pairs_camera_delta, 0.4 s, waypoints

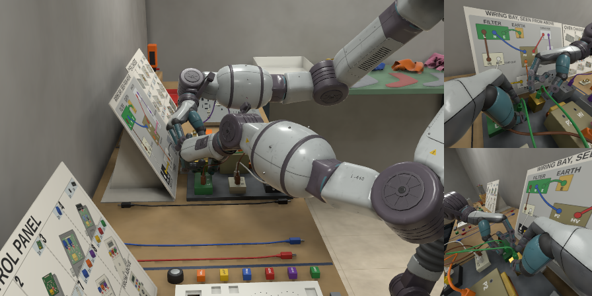R -69 6 1474, 47 85 -25, -73 22 -64, 11, tips 22 35 153, 23 80 155, 8 54 92. L -53 57 1408, 6 55 83, 99 6 -11, 12, tips 21 -35 153, 23 -81 155, 9 -55 93. Base. Camera 582, 0 -94 -34

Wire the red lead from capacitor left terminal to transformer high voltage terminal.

R: position x=-56 y=-101 z=+9 rotation rx=+2.0 ry=-2.1 rz=+1.6 grip=+1 thumb thumb_x=+0 thumb_y=+0 thumb_z=+0 index index_x=+0 index_y=+0 index_z=+0 middle middle_x=+0 middle_y=+0 middle_z=+0 | L: position x=-7 y=-80 z=-101 rotation rx=+0.0 ry=-0.4 rz=-0.4 grip=-1 thumb thumb_x=+0 thumb_y=+1 thumb_z=+0 index index_x=+0 index_y=-1 index_z=+0 middle middle_x=+0 middle_y=+0 middle_z=+0 | base forward=+0 left=+0 turn_left=+0.0
